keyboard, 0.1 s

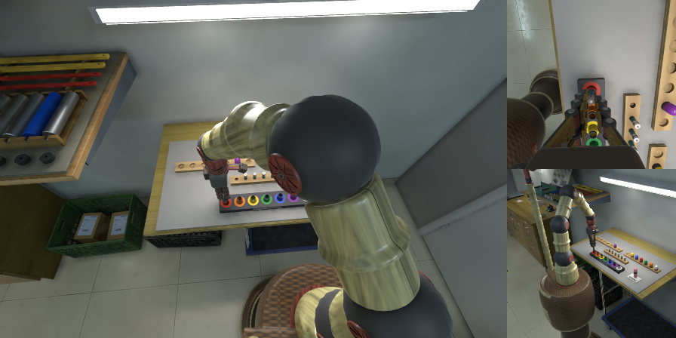R -111 742 382, 0 100 -1, -9 1 100, 11. Camera 860, 0 83 55, 100 0 0

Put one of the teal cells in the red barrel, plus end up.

> f9 z12
